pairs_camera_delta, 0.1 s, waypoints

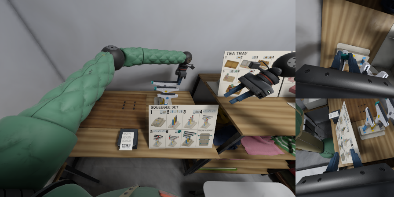R 393 -2 471, -61 57 55, 2 -68 73, 36. L 265 -136 846, -2 73 68, -1 68 -73, 22. Base. Camera 697, -1 -73 -68

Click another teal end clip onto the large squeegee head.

R: position x=+1 y=+0 z=+1 rotation rx=-0.2 ry=-0.2 rz=-0.4 | L: position x=+3 y=+8 z=+6 rotation rx=-0.1 ry=-2.5 rz=+2.8 grip=-22 | base forward=+0 left=+0 turn_left=+0.0
